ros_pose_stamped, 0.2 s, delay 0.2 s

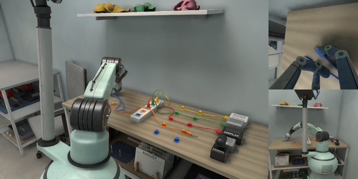R 615 510 35, 25 60 -76, -29 -70 -65, 44, tips 0 28 103, 20 12 146, -26 29 149. Base. Camera -431 -518 622, 73 57 -37, 60 -80 -3
pose: {position: {x: 0.6150, y: 0.5097, z: 0.0349}, orientation: {x: -0.921, y: 0.185, z: -0.068, w: 0.337}}
gripper: {position: 0.0441}
thumb: {thumb_x: 0.0000, thumb_y: 0.0280, thumb_z: 0.1027}
index: {index_x: 0.0201, index_y: 0.0118, index_z: 0.1465}
middle: {middle_x: -0.0265, middle_y: 0.0286, middle_z: 0.1494}
base: {forward: 0.0000, left: 0.0000, turn_left: 0.000}

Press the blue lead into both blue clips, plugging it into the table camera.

pose: {position: {x: 0.6143, y: 0.5103, z: 0.0329}, orientation: {x: -0.921, y: 0.185, z: -0.067, w: 0.337}}
gripper: {position: 0.0343}
thumb: {thumb_x: 0.0000, thumb_y: 0.0280, thumb_z: 0.1026}
index: {index_x: 0.0200, index_y: 0.0117, index_z: 0.1465}
middle: {middle_x: -0.0231, middle_y: 0.0074, middle_z: 0.1461}
